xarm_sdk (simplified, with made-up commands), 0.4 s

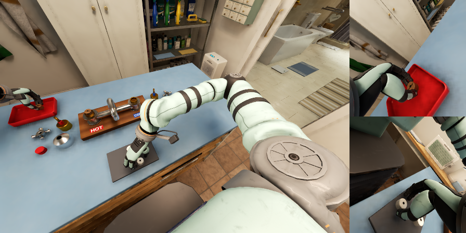R 305 -27 33, -1 0 -100, -26 97 0, 33, tips 13 17 104, 20 63 105, 5 62 105. L 737 285 36, -1 0 -100, -98 17 1, 17, tips 13 -24 104, 20 -54 105, 6 -55 105. Base. Camera 149 -41 467, 49 -36 -79, -49 -87 8
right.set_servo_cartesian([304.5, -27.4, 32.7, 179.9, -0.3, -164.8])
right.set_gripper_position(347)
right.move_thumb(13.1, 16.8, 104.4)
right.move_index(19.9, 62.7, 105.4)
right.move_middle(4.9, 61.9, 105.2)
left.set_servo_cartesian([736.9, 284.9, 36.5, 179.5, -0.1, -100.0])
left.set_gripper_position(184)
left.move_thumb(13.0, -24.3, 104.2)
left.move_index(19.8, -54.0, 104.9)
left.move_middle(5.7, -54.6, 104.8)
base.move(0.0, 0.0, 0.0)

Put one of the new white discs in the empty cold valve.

right.set_servo_cartesian([304.1, -27.4, 29.8, 179.9, 0.4, -164.8])
right.set_gripper_position(271)
right.move_thumb(13.0, 22.6, 103.4)
right.move_index(19.8, 58.9, 104.2)
right.move_middle(4.9, 57.5, 104.3)
left.set_servo_cartesian([736.3, 284.8, 24.1, 179.6, 0.0, -100.0])
left.set_gripper_position(29)
left.move_thumb(13.7, -35.0, 101.0)
left.move_index(18.9, -48.1, 103.2)
left.move_middle(5.4, -50.3, 103.3)
